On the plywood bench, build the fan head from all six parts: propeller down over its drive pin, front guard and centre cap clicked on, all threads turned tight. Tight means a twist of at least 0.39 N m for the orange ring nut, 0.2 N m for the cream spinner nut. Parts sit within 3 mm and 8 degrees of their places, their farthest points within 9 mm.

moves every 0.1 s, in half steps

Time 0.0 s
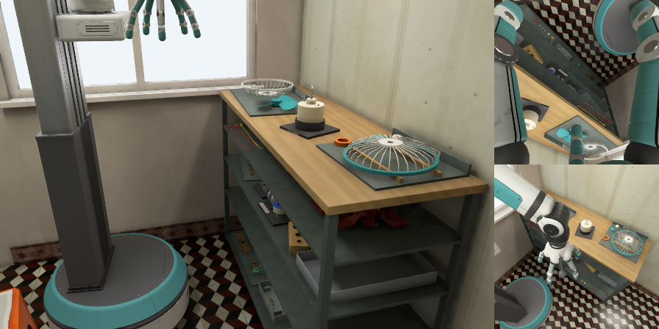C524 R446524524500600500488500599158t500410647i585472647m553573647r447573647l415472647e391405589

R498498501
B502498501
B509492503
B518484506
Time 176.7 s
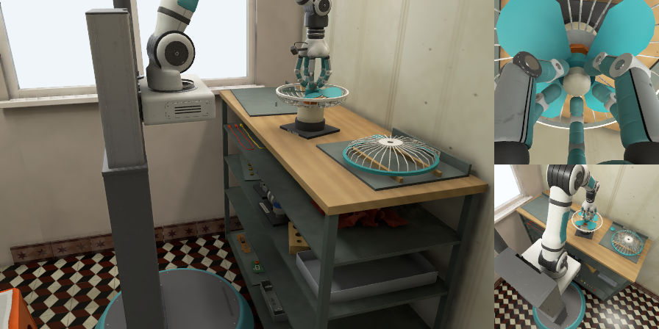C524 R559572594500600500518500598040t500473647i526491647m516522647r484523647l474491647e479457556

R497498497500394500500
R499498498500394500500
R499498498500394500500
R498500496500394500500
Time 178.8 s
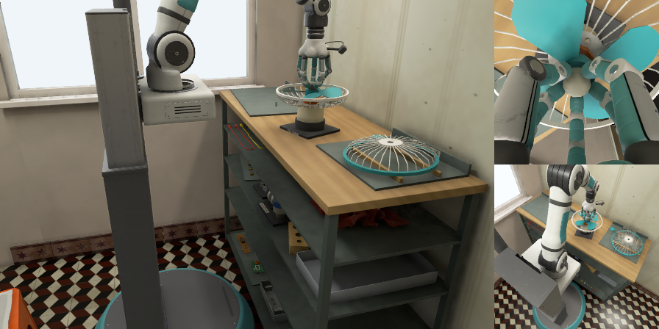C524 R559572594501600500400501498030t500477647i522493648m514518648r487519648l478493648e479457556

R499500498500598500500t500513494i483506490m488485489r511484490l517505490
R499498498500604500500t500516492i479507487m486482486r513481487l521507487
R498498496502604499500
R498496496502604499500
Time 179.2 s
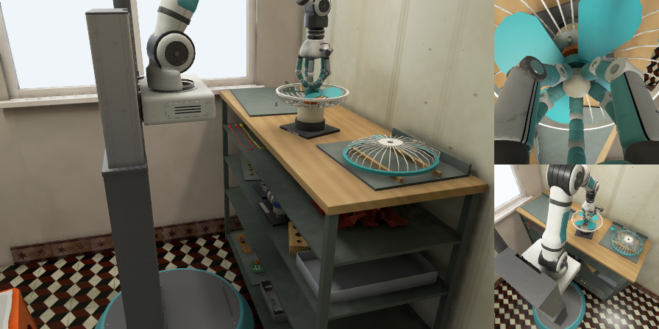C524 R559573594500600500426500567027t500479646i520494646m513517647r487517647l480493646e479457557

R498496496500606500500
R499496498500606500500
R499496498500604500500
R498496496500604500500
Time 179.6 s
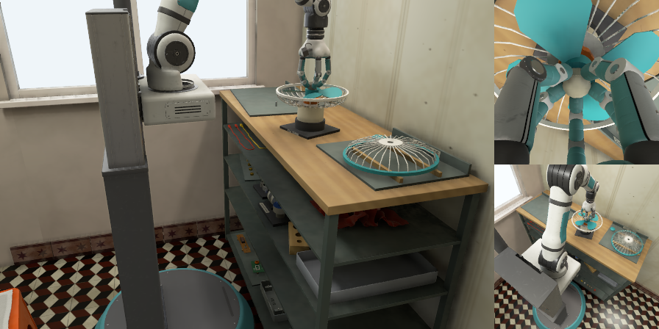C524 R559573594500600500495500600027t500479646i520494646m513517647r487517647l480493646e479457557

R498496496500606500500
R498496496500606500500
R498496496502606499500r514483487
R499496498502604499500
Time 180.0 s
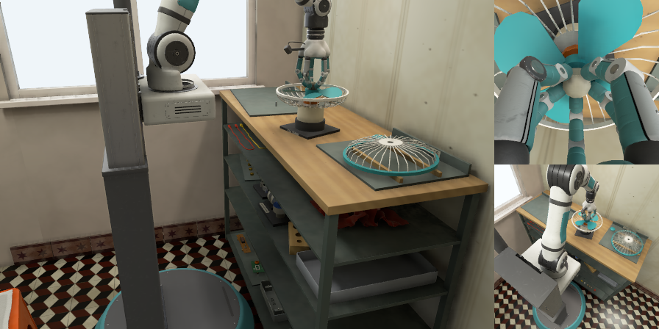C524 R559573594500600500567500574027t500479646i520494646m513517647r487517647l480493646e479457557

R499496498500604500500
R499496498500606500500
R498496496500606500500
R498496496502604499500
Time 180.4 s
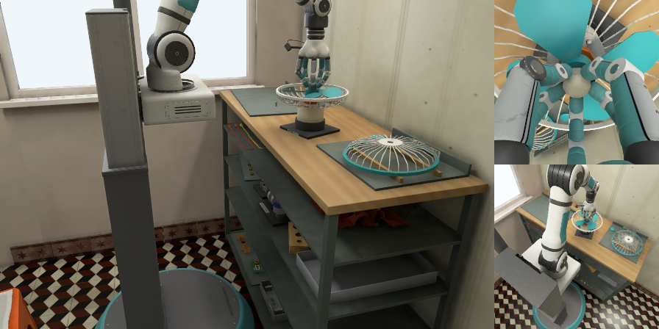C524 R559573594500600500600500505027t500478646i520493646m513517647r487517646l480493646e480458557

R499496498502604499500
R499496498500606500500
R499496498500606500500
R499496498499604498500
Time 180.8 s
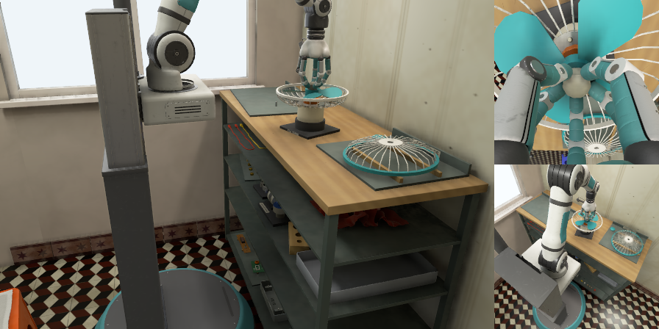C524 R559573594500600500574500433027t500478646i520493646m513517647r487517646l480494646e480458557

R498496496499604498500
R498496496500606500500m484484487r512483488
R499496498502606499500m482485487r510481488l520502488
R499496498500606500500i482510489m481486487r509481489l520501489
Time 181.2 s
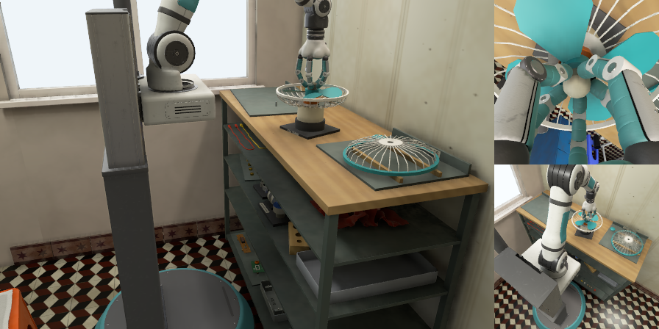C524 R559573594500600500506500400027t500479646i518488646m517513646r492520646l479499645e480458557

R498494496500602500500i484515489m478489487r505479489l522495489
R500494496499580498500i486519490m474492488r500477490l521489491
R497498497500472500500i490523491m473495489r496474490l523483490
Rt501514492i493526491m472498489r493473489l524481489
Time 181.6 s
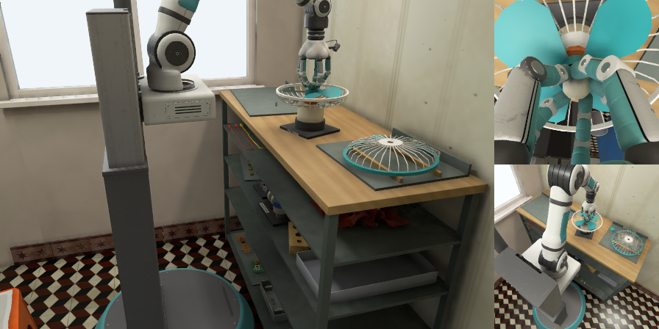C524 R559573594500600500470500405026t500479646i514485644m519509645r497521645l478503645e480458557

Rt501515492r494472489l525483489
hold
hold
R493498499t500509495i493513494m486494493r502484493l518495493
R493496499t500502499i499502499m497499499r500497499l503499499
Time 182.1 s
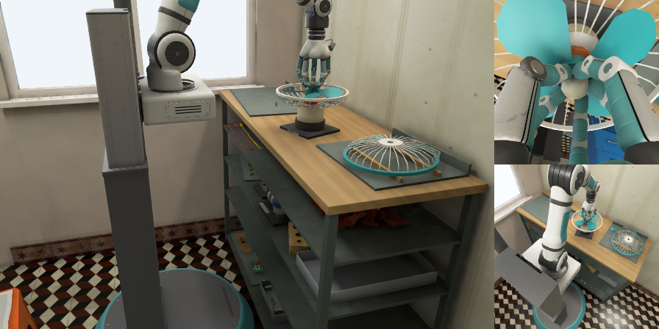C524 R559573593500600500483500402026t500478646i515486645m516512646r493521646l476500646e480458557

Rt500499500i501500500m500501500r499500500l500499500
Rr499500500l499498500
R495496498t500499500i501501500m499501500r498500500
R495494498m498501500l499498500
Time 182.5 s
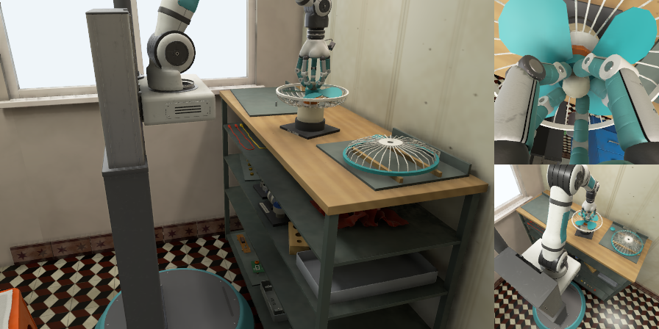C524 R559573594500600500482500402031t500477647i517485646m519513646r493523647l475499646e480457557

R497488497t500496499i503500499m500504499r496502499l496498500
R497480497t500493499i510501499m502510499r491505499l494495500
R497464495t500490500i516502500m504514499r489506500l491493500
R502454490t500489501i516502502m504514501r489507501l490492501
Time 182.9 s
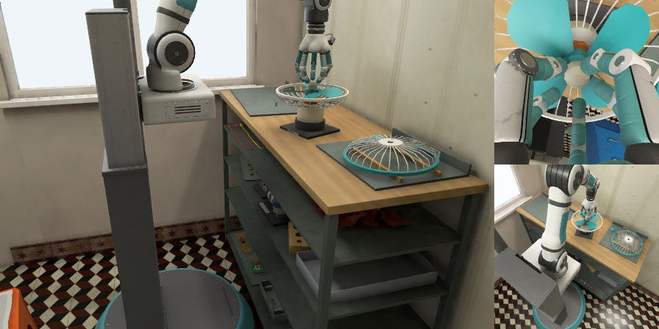C524 R559568594500600500481500402044t500470646i525487645m520521646r485526646l470494646e478457556

R513456472t500489501i514500502m505512501r491507501l489493501
R525466453t500489500i512499501m505510501r492508500l489494500
R533480434499502498500t500489500i511497500m506510500r493509500l489495500
R542490419t500488500i512497500m506510500r493509500l489495500
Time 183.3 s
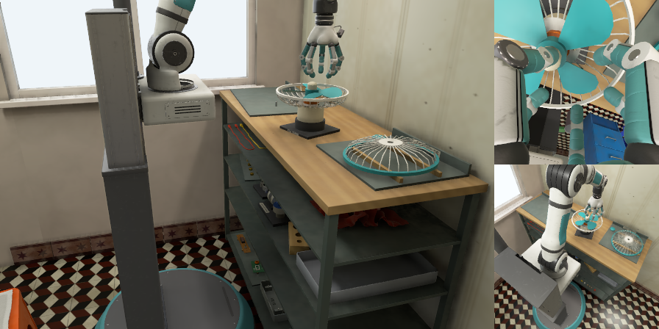C524 R565561582501600500480500402074t500454647i542486647m527536647r474537647l456486647e477456553

R545498411t500488500i512497500m507510500r493510500l489496500
R546504408t500489500i512497500m507510500r493510500l489496500
R547506410499500498500t500489500i511496500m507510500r492510500l488496500
R547510410t500489500i511496500m507510500r493510500l488496500
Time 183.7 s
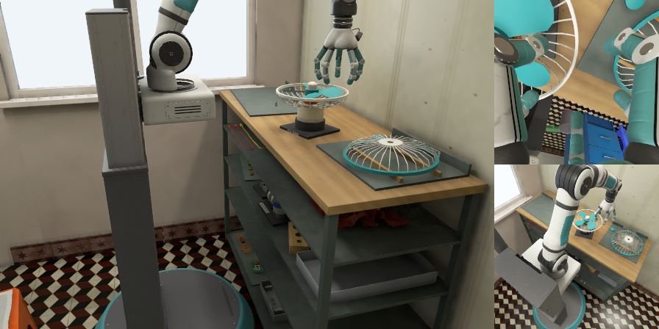C524 R575562563501600500480500402103t500440647i556482647m535548647r465548647l442481647e482457548

R545516411499502498500t500489500i511496500m507510500r493509500l489496500
R545524411499502498500t500489500i511496500m507509500r493509500l489496500
R544528414t500489500i511496500m507509500r493509500l489497500
R544530414498500496500t500488500i511497500m507509500r493510500l489497500
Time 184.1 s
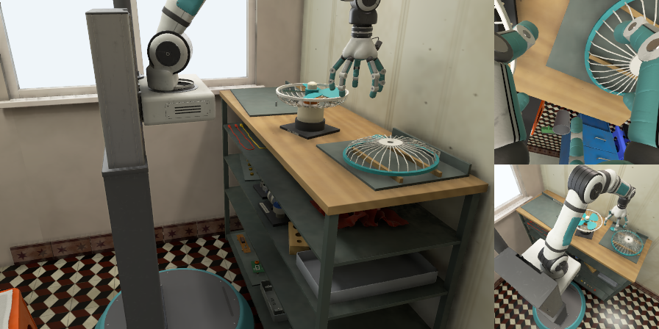C524 R585568544501600500479500402131t500426647i570477647m543559647r457559647l429477647e491462543

R543534416t500489500i511497500m507510500r493510500l489497500
R542538419t500489500i511497500m507509500r493509500l489496500
R542542419499502498500t500492500i511496499m506509499r493509499l491497499
R540542420t500493500
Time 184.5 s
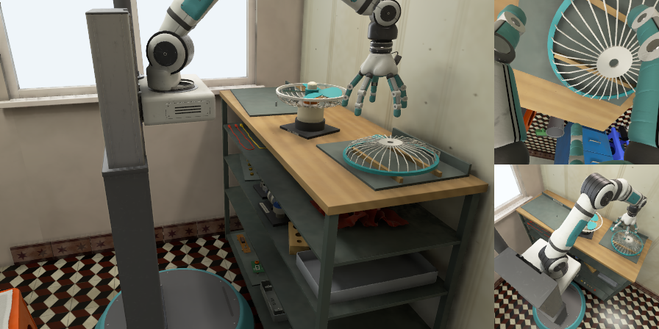C524 R595577527502600499479500402158t500412647i584473647m552571647r448571647l416473647e501468537

R537544423m502503500r498503500
R534546431498500496500i501500500
R526548446
R518544463
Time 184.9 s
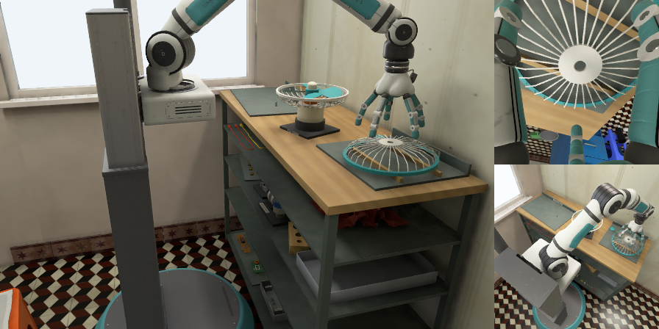C524 R602587513503600499479500402158t500409647i586472646m553573647r447573647l415472646e510477530

R509536481499502498500
R502526495
R498512501
hold
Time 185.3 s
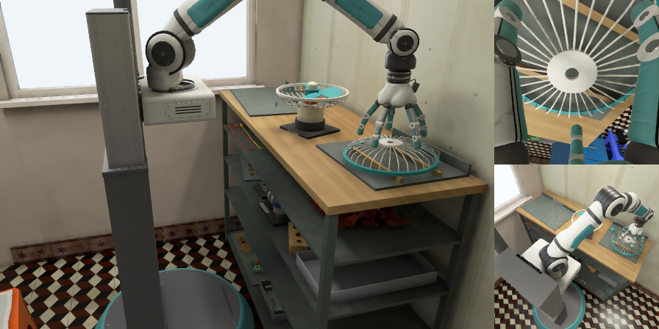C524 R603592512504600499478500403158t500409647i586472646m553573647r447573647l415472646e513481529

hold
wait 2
R496498502
R497498503
hold
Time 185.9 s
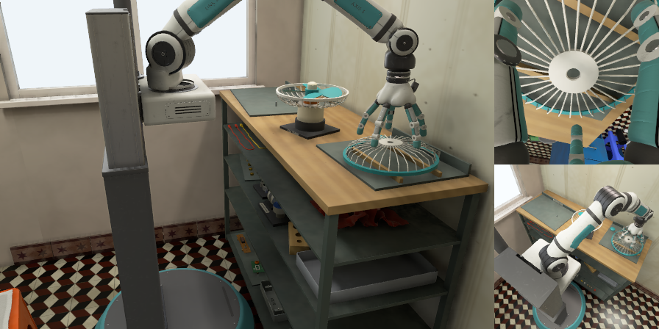C524 R603592512504600499478500403158t500409647i586472646m553573647r447573647l415472646e512480529

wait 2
R497500497
R496502495499502498500
R495506494
R495506494500502500500
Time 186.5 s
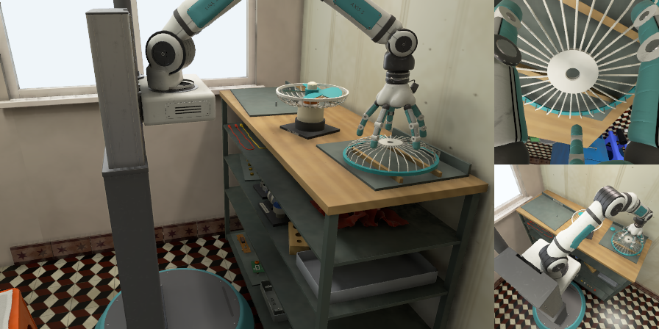C524 R603593511505600498477499403158t500409647i586472646m553573647r447573647l415472646e512480529

R496508495500502500500
R497508499
R497508499
R497508499
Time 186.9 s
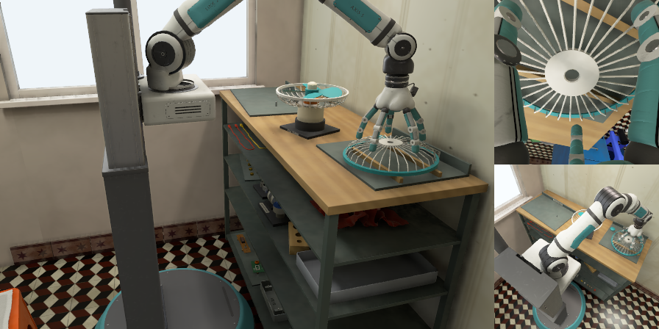C524 R602595511505600498476499403158t500409647i586472646m553573647r447573647l415472646e513481529

R499510498
R500510500
R498508501
R498508501
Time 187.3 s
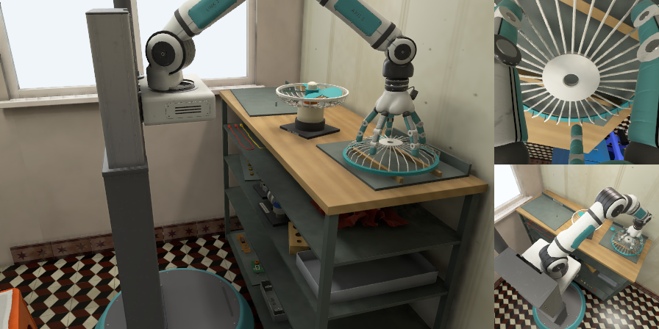C524 R603597511505600498476499403158t500409647i586472646m553573647r447573647l415472646e514482528

R497508499
R497508499
R497508499t500501499
R499510498
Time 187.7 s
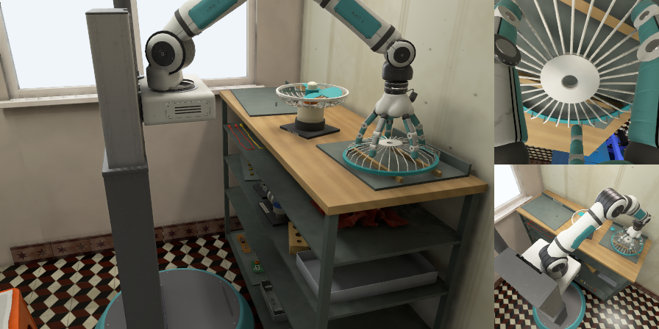C524 R603599511505600499476500403158t500409647i586472646m553573647r447573647l414472646e514483528

R499508498
Rl500500501
Rt500502501i499500501m499500500
Rt500503501r502499500
hold
Rt500506501i496502500m497497500r504497500l504502500
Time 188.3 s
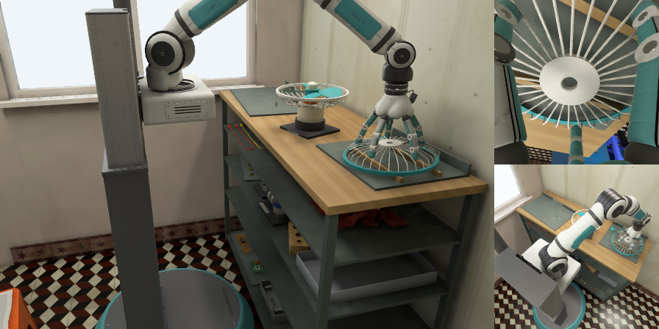C524 R603600511505600499476500403158t500409646i586472647m553573647r446573646l414471647e515483528

Rt500509501i493503500m495494500r505494501l507503500
R497504499t500512501i490503500m494492500r507491501l510504500
Rt500513501i489504500m493491500r509489501l512504500
Rt500513501i487503500m493491500r509489501l513504500
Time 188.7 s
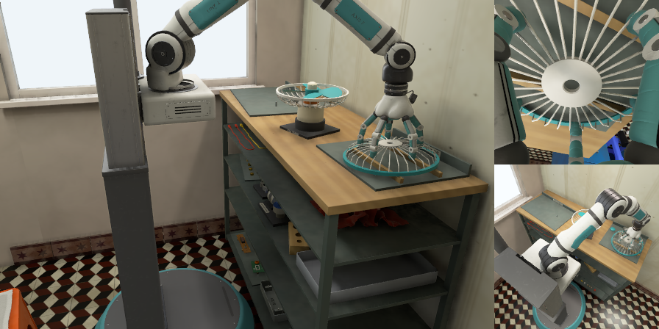C524 R603600511505600499476500403146t500416645i579476646m547564646r452564646l421476646e515483528

Ri486503500m492491500r508490500l513503500
Rt500511501i485503501m492490500r508490500l515503501
Ri491501501m496495500r505496500l514503501
Rt500512502i491501502m495495501r505495501l509501502
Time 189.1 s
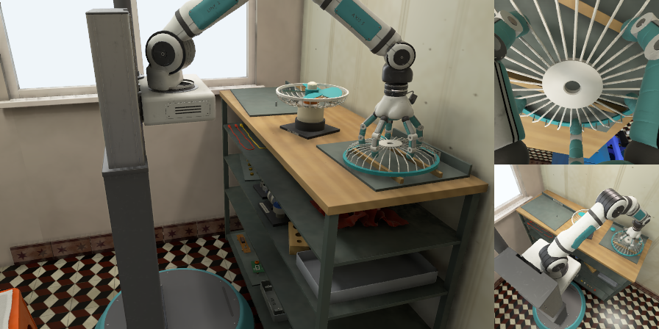C524 R603600511505600499476500403135t500419645i574478645m543558646r456559646l426478645e515483528

Rt500513502m495495501r505495501l509501502
Rt500515502
Ri492500501
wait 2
Rt500507501i496498501
Rm498499501r502499501l504498501
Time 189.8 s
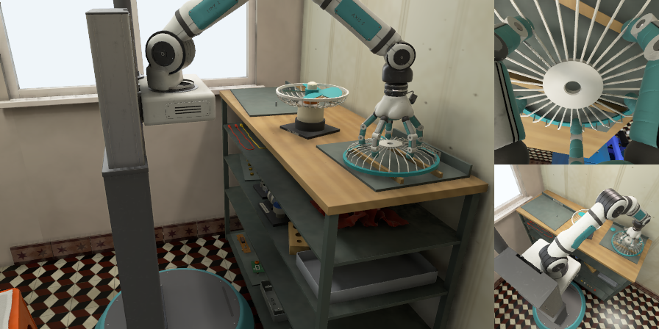C524 R603600511505600499476500403134t500422646i575478646m544559646r456560646l425478646e515483528

hold
Ri496498501m498499501
Rm499499500r501499500l504498501
Rt500507502i491500502m496495501r504495501l509500502
Rt500511502i485502502m492490501r508489501l515502502
Rt500515502i480504502m489485501r511485501l520504502
Rr511486501
Rt500515501i482503501m491488500l518503501
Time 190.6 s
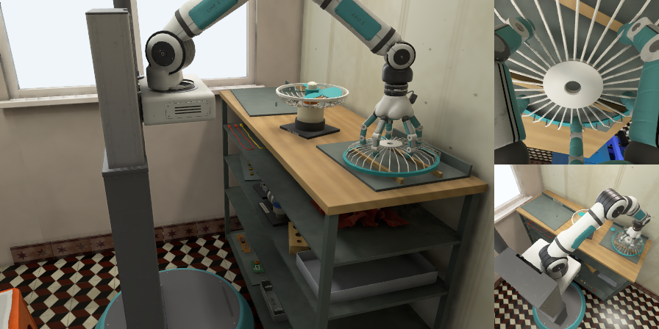C524 R603600511505600499476500403125t500424646i570480647m540554647r459555647l429480646e515483528

Rm491489500r509489500l517503501
hold
Rt500515501i483503501m491489500r509488500l518503501
R500494500
R498482501t500516501i482503501m491488500r509488500l519503501
R498464501
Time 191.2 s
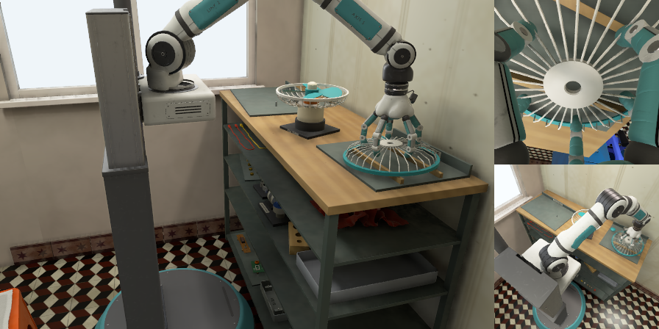C524 R603599511505600499476500403120t500427647i567481647m539552647r461553647l431481647e514483528

R496444502
R491430513500502500500
R481418531501502502500t500516500i483503500m491489499r509488499l518503500
R474414545
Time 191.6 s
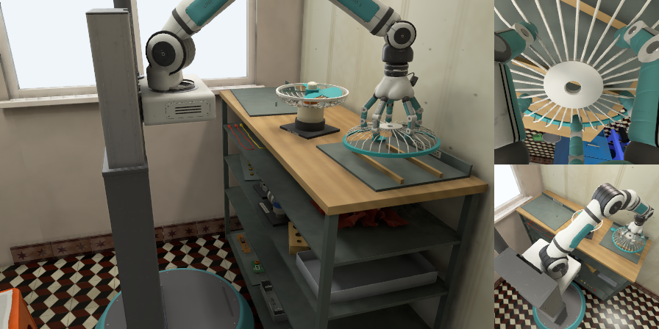C524 R601585514504600499475500403119t500427647i566481647m538551647r461552647l432481647e509476530

R469416556501502502500
R464420561t500516500i483502499m491488499r510488499l519503499
R462424566501502502500
R461430569t500516500i482502500
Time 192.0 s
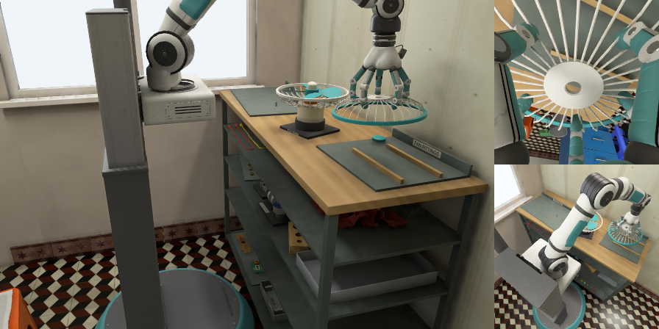C524 R595570525504600499474500403116t500429646i565482647m537550647r462551646l434482647e498466537

R458436572502500504500
R456444577i484502500m492490500r508489500
R454454583501502502500t500515500i485502500m493492500r507490500l515502500
R450464587t500513500i487501500m494493500r506492500l514501500
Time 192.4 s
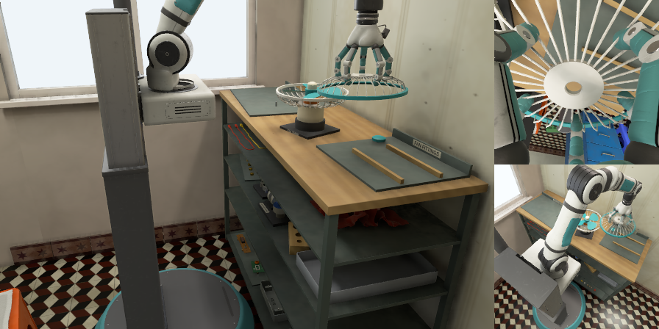C524 R586558542502600499474500404115t500429646i564482646m537550646r463551646l434482646e487460542

R448472588503502501500t500512500i489500500m495494500r505493500l512501500
R448480588503502503500t500511500i490500500m496495500r504494500l511500500
R451486589
R451490589m496495500
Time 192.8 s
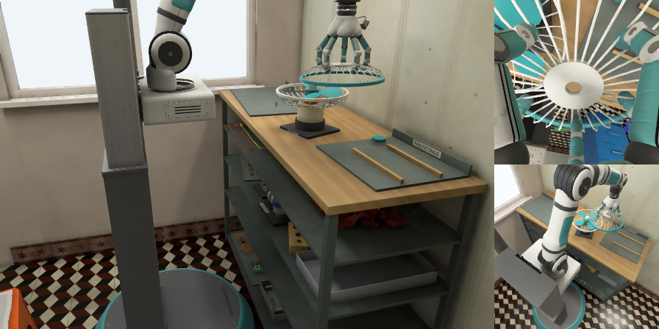C524 R574553564501600500472500404117t500428646i565482646m537551646r462552646l434482646e479456547

R449494590501502502500
R448498588503502503500
R451504584i488500500m495494500r505493500
R456512573t500513500m495493500r506492500l513501500
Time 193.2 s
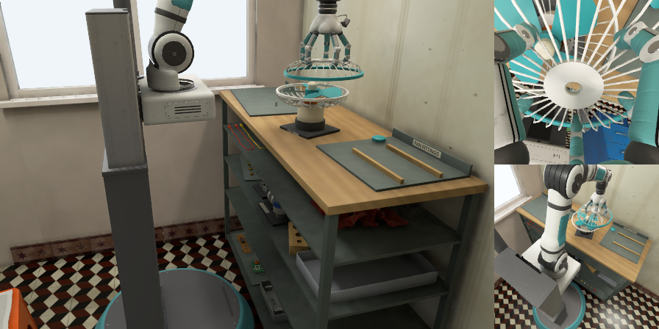C524 R563553583500600501471501404117t500428646i565482646m537551646r462552646l434482646e473454551

R467522557501502502500
R479534536
R489548514503502503500
R496546500
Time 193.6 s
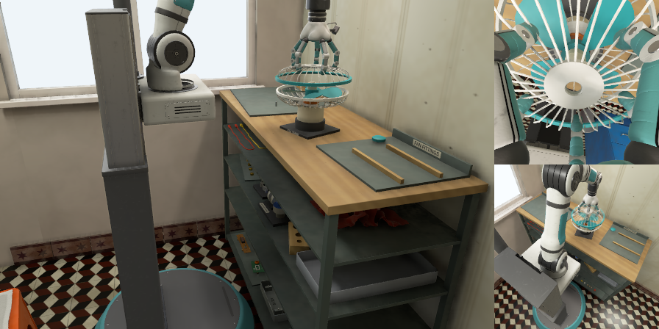C524 R559561593499600501470501405117t500429646i565482646m538551646r462552646l434482646e475455554

R498534496t500512500i489500500m495494500r505493500l512500500
R498520496t500511501l511500501
hold
Ri490500501m496495501r504494501
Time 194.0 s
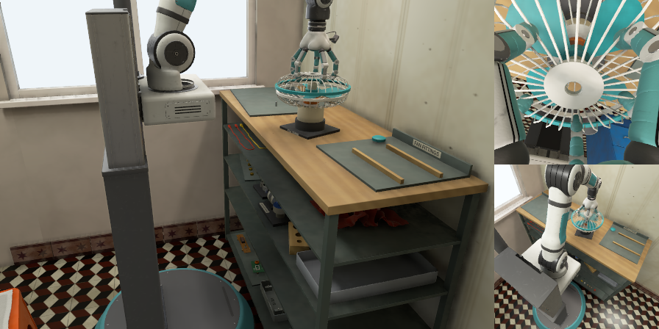C524 R559566593498600502470501405117t500428646i565482646m538551646r462552646l434482646e477456555

Ri489500500m495494500r505493500l512501500
Rt500514500i487501500m494492500r506491500l514501500
Rt500516500i483502500m492489499r508488499l517502500
Rl517502500
R498498496t500515500i485501500m493491500r507490500l516502500
Rt500513500i487501500m495493500r506492500l514501500
Rt500512500i489500500m496495500r505494500l512500500
Rt500511501i490500501m496496501r504495501l510500501
Rt500510501i491499501m497496501
R498498496l510500501
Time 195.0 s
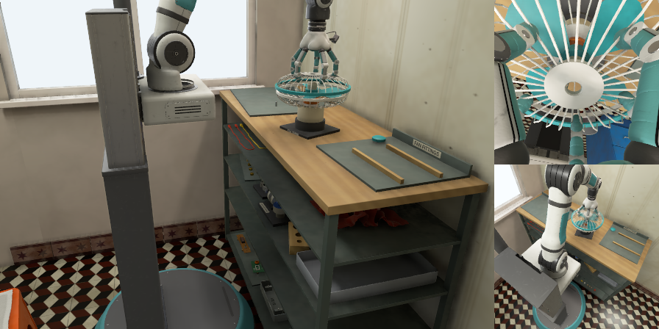C524 R559566592498600502470501405118t500428646i565482646m538552647r462553647l433482647e477456555

R498500496503500501500t500513501i487501501m494492500r506491500l514501501
R498504496t500517500i482502500m491488499r509487499l519502500
R498506496503500501500i481502500
R498506496t500517500m491488499r509487499l519503499
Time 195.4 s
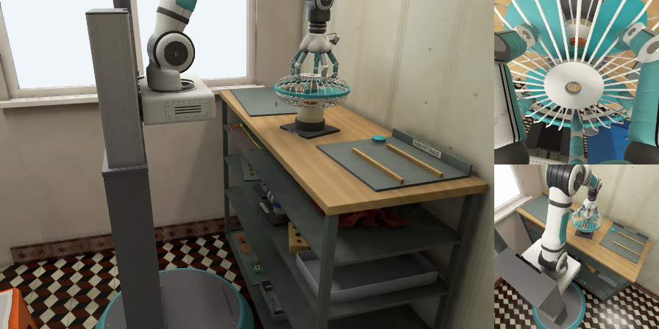C524 R558568592497600503470502405115t500429646i564483647m537550646r463551647l434482647e477456555

R498506496t500516500i483502500m492490500r508488500l518502500
R498506496t500515500i485501500m493491500r507490500l516502500
R498506496t500513500i487501500m494493500r506492500l514501500
R499506498t500512500i488500500m495494500r505493500l512500500
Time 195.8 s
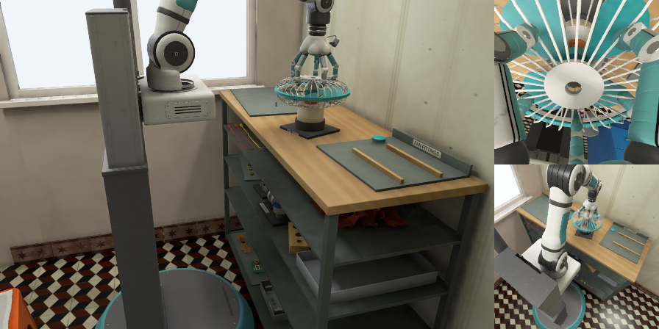C524 R559570592498600504470503405116t500429646i565483647m537551647r463552647l434482647e478457555

Rt500511500i489500500m496495500l511500500
Ri490500500r504494500
Rm496495500l511500500
hold
R498502496
R498506496
R497510497
R497514497i489500500m495494500r505493500
